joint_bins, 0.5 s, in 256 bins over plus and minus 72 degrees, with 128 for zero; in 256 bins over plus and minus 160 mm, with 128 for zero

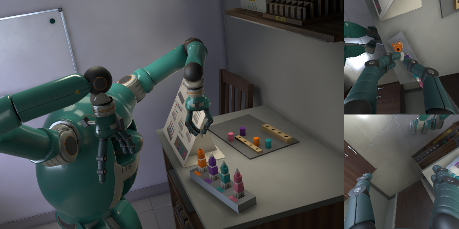R joints 29 125 19 119 135 -96 -47, 307 -315 346, 0 0 -100, 0 100 0, 126, tips 0 -75 146, 12 74 147, -12 74 147. L joints 118 75 -81 127 -71 85 94, 374 169 213, 0 1 -100, 96 29 0, 9, tips 0 11 146, 12 -10 147, -12 -21 146. Torso joints 442. Base. Camera 861 -1082 832, -40 84 -37, 92 37 -14

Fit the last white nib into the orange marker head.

128 128 128 128 128 128 128 255 128 128 128 128 128 128 128 128 128 122 125 126 133 119 122 126 0 128 128 128 128 128 128 128 128 128 128 128 128 128
